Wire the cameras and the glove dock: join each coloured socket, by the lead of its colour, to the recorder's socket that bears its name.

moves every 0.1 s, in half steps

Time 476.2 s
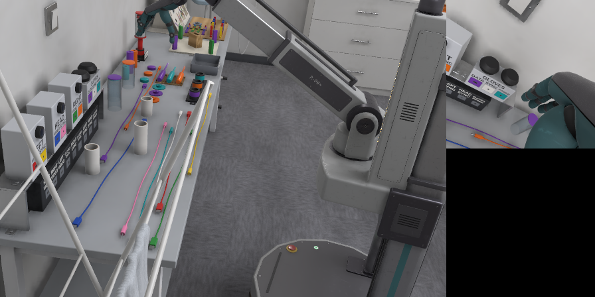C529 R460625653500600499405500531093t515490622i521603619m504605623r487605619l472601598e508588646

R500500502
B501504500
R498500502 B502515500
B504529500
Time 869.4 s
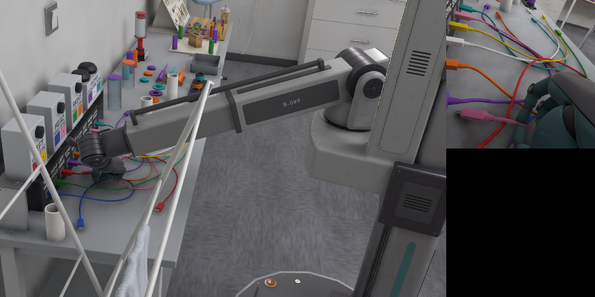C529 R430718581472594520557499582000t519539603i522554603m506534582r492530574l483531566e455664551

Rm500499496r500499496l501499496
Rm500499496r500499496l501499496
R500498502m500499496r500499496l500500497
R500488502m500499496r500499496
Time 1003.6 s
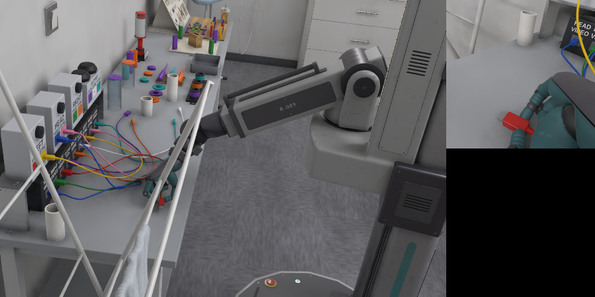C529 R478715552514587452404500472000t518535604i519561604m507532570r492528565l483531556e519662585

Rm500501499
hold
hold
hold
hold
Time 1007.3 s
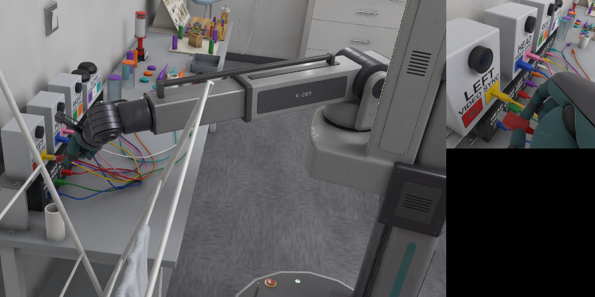C529 R416675530449586492495507600000t518535604i519560604m507533570r492529564l483531556e469629517

R454536506t501511493i502490495r500500498
R462530504t501509494i501492496
R479518506t501508494
hold
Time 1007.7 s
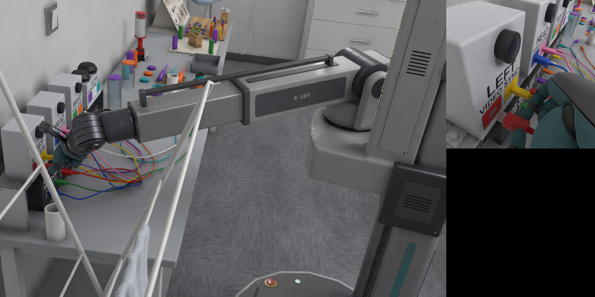C529 R409681531449586492495507600000t518535604i518561605m507533570r492529564l483531556e462635517

Rt501507495
hold
hold
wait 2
R494500501500506498500
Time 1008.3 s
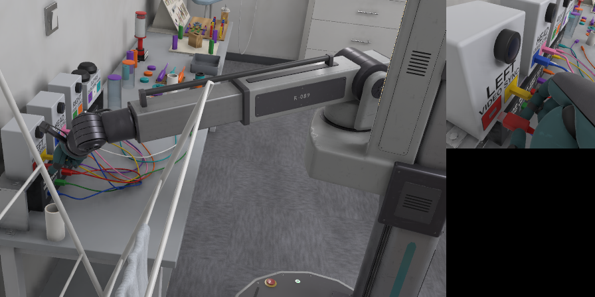C529 R409681531449586492495507600000t518535604i518561605m507533570r492529563l483532556e462635517

R490500500500508498500
R488500500502508500500
R488500502
R488500502500502500500
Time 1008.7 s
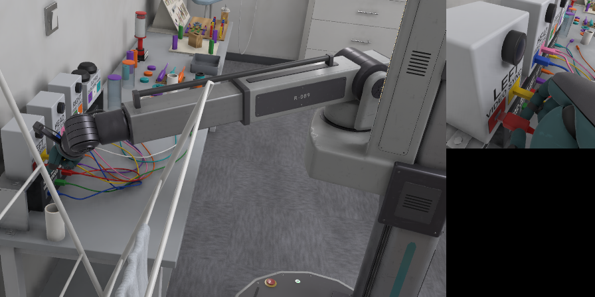C529 R406681531449586495500506600000t518535603i518561605m507533570r492529563l483532556e458635515

R490500504
hold
Rt502509495i502489494l501500501
Rt503511494i503487493
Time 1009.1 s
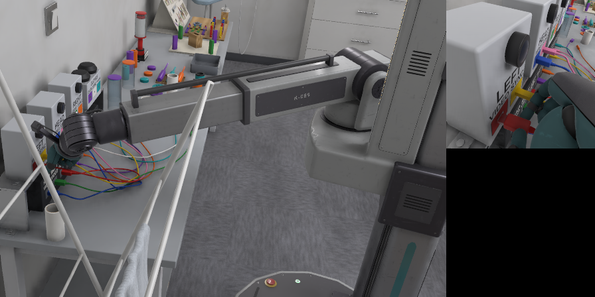C529 R406681531449586495500506600000t517535603i518561604m507533570r492529563l483532556e457635516

Rt503513492i503485491
Rt503516490i503483488
R500500502t503519489i502480485
R505500503
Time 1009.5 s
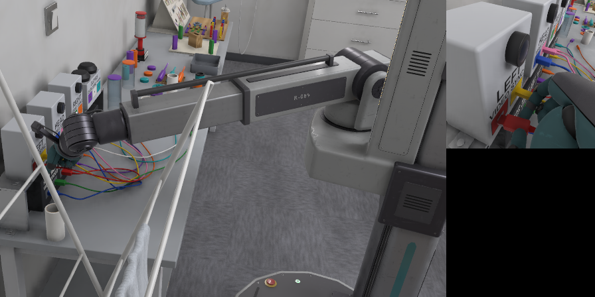C529 R406681531449586495500506600000t518535603i519560604m507533570r492529564l483532556e457635516

R507500503t502518489i503482487
Rt502513492i503486491
Rt501509496i502490495l500499500
hold
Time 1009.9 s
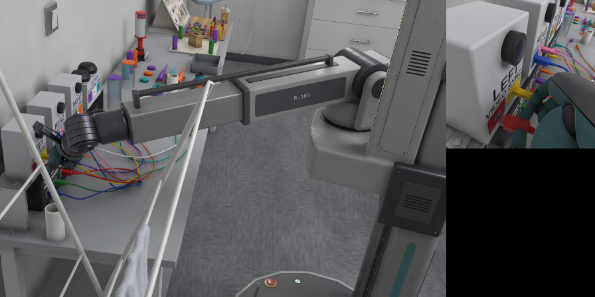C529 R407681531449586495500506600000t517535604i519560604m507533570r492529564l483531556e458635516

R498500502500502498500t501509495l500500501
R498500502498506498500
R498498502494512501500
R498498502492516501500
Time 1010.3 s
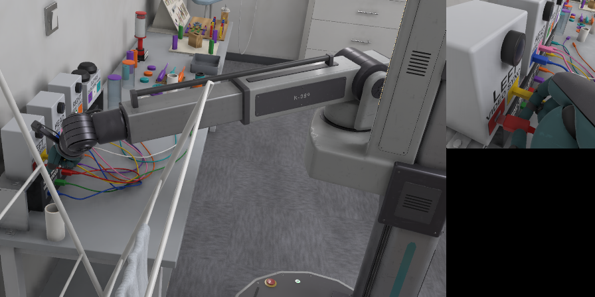C529 R406681531449586496505508600000t517535604i519560605m507533570r492529563l483531556e457635515

R498500502492514501500
R498500502496508501500
hold
hold
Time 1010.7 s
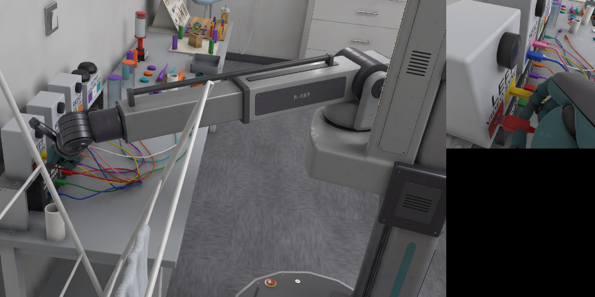C529 R406681531448586496512511599000t517535604i519560605m507533570r492529563l483531556e455634515

R498500502
R496500503
R494500503
R492500503
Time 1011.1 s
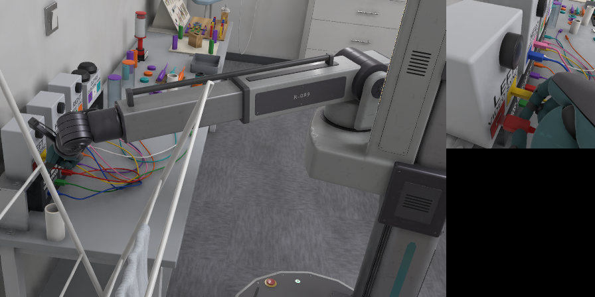C529 R406681531448586496512511599000t517535604i519561605m507533570r492529563l483531556e455634515

hold
Rt503510495i502487492l501500501
Rt504512493i503485490
Rt504514492i503483488
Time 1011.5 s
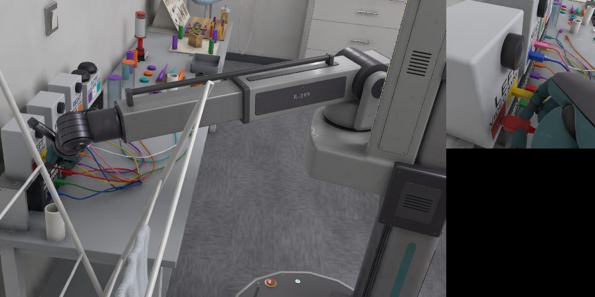C529 R405681531448586496512511599000t517535604i519560604m507533570r492529563l483531556e454634515

Rt504519488i505480485
R496500503498502500500t504522486i505478483
R492498501498504500500
R490500502
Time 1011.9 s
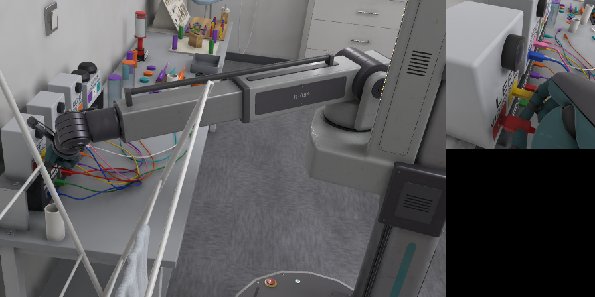C529 R405681531448585497513512598000t516535604i519560604m507533570r492529563l483531556e454634515

R488500502t505522485
hold
hold
hold
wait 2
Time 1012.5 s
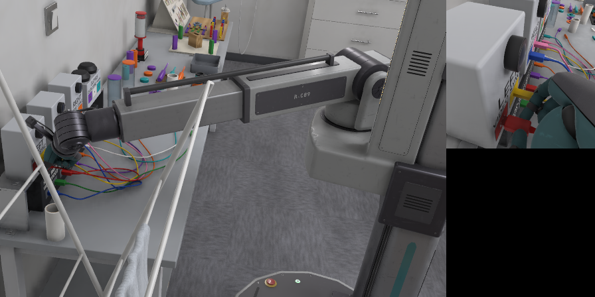C529 R405681531448585497513512598000t517535604i519560604m507533570r492529563l483531556e453634515

hold
R490502502t506528479i507474476
R486502502t506529478i507474475
R484502503t506529477
R480502503t507529477
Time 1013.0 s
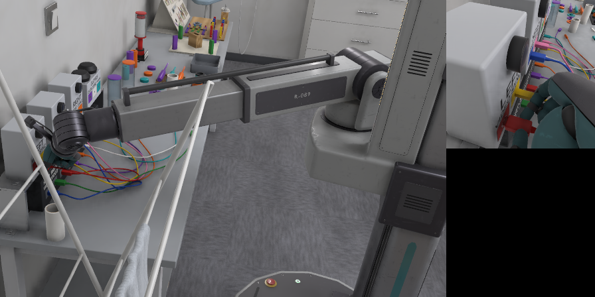C529 R404681531448585497513512598000t516536603i519560604m507533570r492529563l483531556e452634515

R478502502
R478502502
hold
hold
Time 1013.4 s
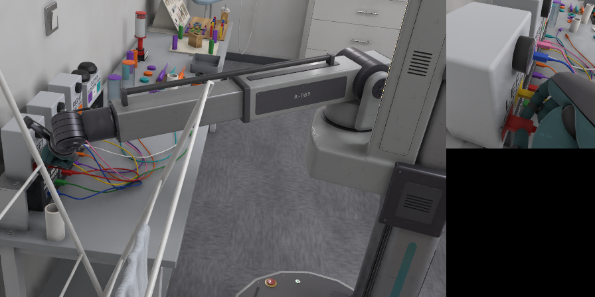C529 R403681531448585497514512598000t515537603i519561603m507533570r492529563l483531556e451634514

R490500504t505522485i505477483
R496500503t502508496i502491496r500500499
R498500502t500499500i500501500r500500501l501500500
R500500502r499500500l499500500
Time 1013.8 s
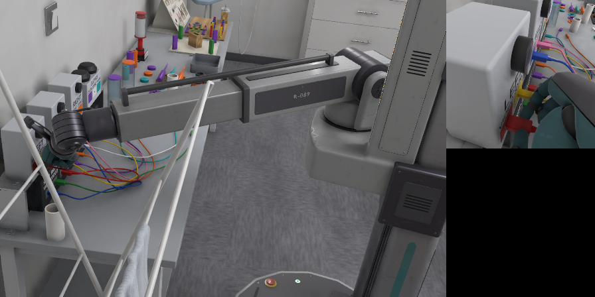C529 R403681531448585497513512598000t515536604i519562604m507533570r493529564l483531556e452634515

Rt500499500i499501500r500500499l499500500
Rt500499500r500500499l500500501
Rt500497500i499502500l501500500
Rt500492500i499505500m500500504r500500503l501500504
Rt502492501i499506501m500501507r499501507l500500504
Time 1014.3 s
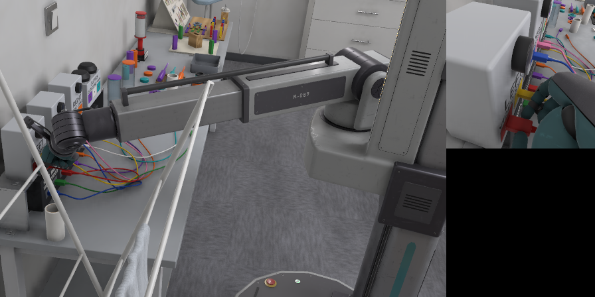C529 R403681531448585497513512598002t515532604i518565604m507533570r493529564l483531557e452634515

Rt502496500i499503501m500502512r499500505l500501507
R507490503i500500501m500502511r499502509l500501510
R519474503m500502508l500501508
R530458507m500501504r500502506l500501504
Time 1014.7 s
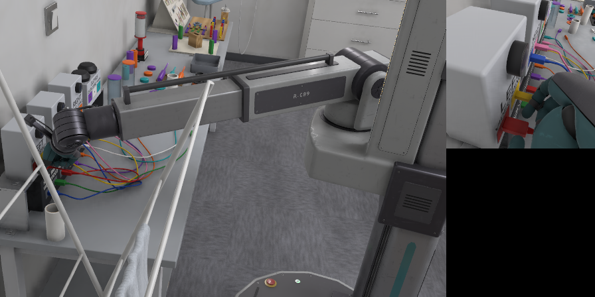C529 R405679531448585497513512598009t517528604i518568605m507534583r492530575l482532567e453632515

R537452514500502500500m499501503r500501503l500501502
R541460538502508498500m499501503l500501502
R539476566502514498500l500500503
R537488589502518498500m500501501
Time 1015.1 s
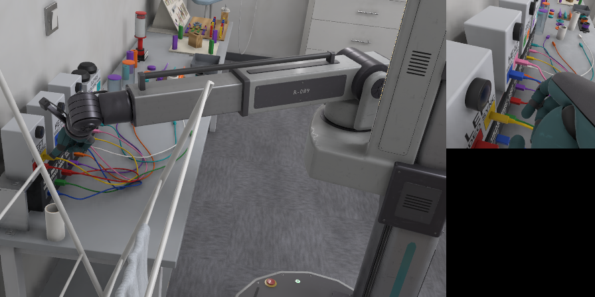C529 R413671539449586500518511598009t517528604i518568605m506535586r492531578l482532569e460625521

R535498600502522498500
R534502604502522498500
R534502604502522498500
R534502604504522497500
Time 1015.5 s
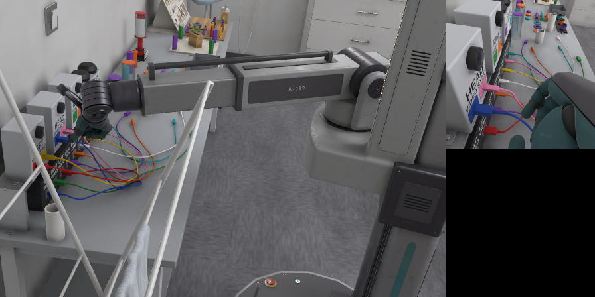C529 R420671558450586507531510594009t517528604i518568605m506536586r492531578l482532570e464625536

R533502602504524497500
R531502602504524499500
R532502604504522499500
R534502604502522498500
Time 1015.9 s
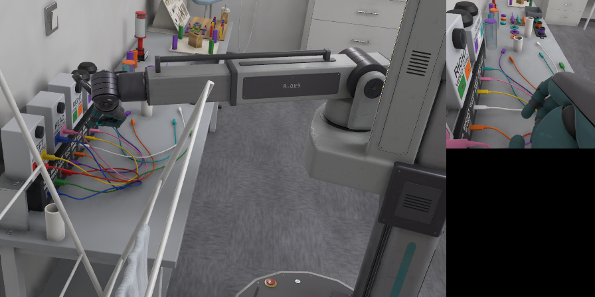C529 R427671580453587517547508588009t517528604i518568605m506536586r492531578l482532570e466626552

R534502604502522498500
R533502602504522497500
R533502602504522497500
R534502604502522498500
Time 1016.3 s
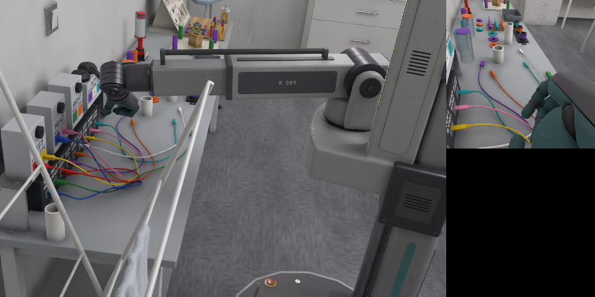C529 R436671604458587526562506578009t517528604i518568605m506536586r492531578l482532570e467626569

R532502604502522498500
R531502602504524497500
R533502602504524497500
R534502604502522498500
